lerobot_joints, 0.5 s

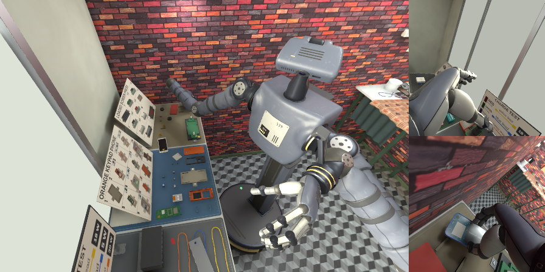R joints 28 39 83 56 -61 -102 94, 103 -761 914, -1 0 -100, -99 13 1, 42, tips 14 20 124, 23 75 125, 6 78 125, -10 43 57, -22 41 52. L joints 73 68 -33 144 -142 88 -60, 483 245 1409, 80 -46 -38, -58 -73 -35, 96, tips 15 12 123, 21 -106 124, 4 -106 125, -13 -107 122, -28 -104 102. Torso joints 800. Base. Camera 678 314 1805, -39 -57 -72, -83 56 1
{"right_j1.pos": 28.2, "right_j2.pos": 39.5, "right_j3.pos": 83.0, "right_j4.pos": 55.7, "right_j5.pos": -61.5, "right_j6.pos": -101.7, "right_j7.pos": 93.9, "right_grip.pos": 44, "right_thumb_x.pos": 14.4, "right_thumb_y.pos": 19.5, "right_thumb_z.pos": 124.0, "right_index_x.pos": 23.4, "right_index_y.pos": 75.3, "right_index_z.pos": 125.1, "right_middle_x.pos": 6.5, "right_middle_y.pos": 78.1, "right_middle_z.pos": 125.3, "right_ring_x.pos": -9.8, "right_ring_y.pos": 42.5, "right_ring_z.pos": 57.4, "right_little_x.pos": -21.8, "right_little_y.pos": 41.3, "right_little_z.pos": 51.9, "left_j1.pos": 73.0, "left_j2.pos": 67.8, "left_j3.pos": -33.2, "left_j4.pos": 143.5, "left_j5.pos": -141.6, "left_j6.pos": 88.2, "left_j7.pos": -59.6, "left_grip.pos": 100, "left_thumb_x.pos": 15.0, "left_thumb_y.pos": 12.0, "left_thumb_z.pos": 123.1, "left_index_x.pos": 21.1, "left_index_y.pos": -105.6, "left_index_z.pos": 124.2, "left_middle_x.pos": 4.0, "left_middle_y.pos": -106.2, "left_middle_z.pos": 125.3, "left_ring_x.pos": -12.6, "left_ring_y.pos": -106.9, "left_ring_z.pos": 121.5, "left_little_x.pos": -28.1, "left_little_y.pos": -104.4, "left_little_z.pos": 102.2, "t1.pos": 799.6, "forward.pos": 0.0, "left.pos": 0.0, "turn_left.pos": 0.0}

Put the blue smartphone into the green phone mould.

{"right_j1.pos": 25.4, "right_j2.pos": 32.6, "right_j3.pos": 77.3, "right_j4.pos": 74.8, "right_j5.pos": -56.1, "right_j6.pos": -96.0, "right_j7.pos": 73.4, "right_grip.pos": 29, "right_thumb_x.pos": 15.9, "right_thumb_y.pos": 35.4, "right_thumb_z.pos": 121.0, "right_index_x.pos": 22.5, "right_index_y.pos": 69.3, "right_index_z.pos": 124.2, "right_middle_x.pos": 6.3, "right_middle_y.pos": 69.0, "right_middle_z.pos": 123.2, "right_ring_x.pos": -9.9, "right_ring_y.pos": 42.7, "right_ring_z.pos": 57.2, "right_little_x.pos": -21.5, "right_little_y.pos": 41.3, "right_little_z.pos": 51.9, "left_j1.pos": 73.0, "left_j2.pos": 67.8, "left_j3.pos": -33.1, "left_j4.pos": 143.6, "left_j5.pos": -141.6, "left_j6.pos": 88.2, "left_j7.pos": -59.6, "left_grip.pos": 100, "left_thumb_x.pos": 15.0, "left_thumb_y.pos": 12.0, "left_thumb_z.pos": 123.1, "left_index_x.pos": 21.1, "left_index_y.pos": -105.6, "left_index_z.pos": 124.2, "left_middle_x.pos": 4.0, "left_middle_y.pos": -106.2, "left_middle_z.pos": 125.3, "left_ring_x.pos": -12.6, "left_ring_y.pos": -106.9, "left_ring_z.pos": 121.5, "left_little_x.pos": -28.1, "left_little_y.pos": -104.4, "left_little_z.pos": 102.2, "t1.pos": 799.6, "forward.pos": 0.0, "left.pos": 0.0, "turn_left.pos": 0.0}
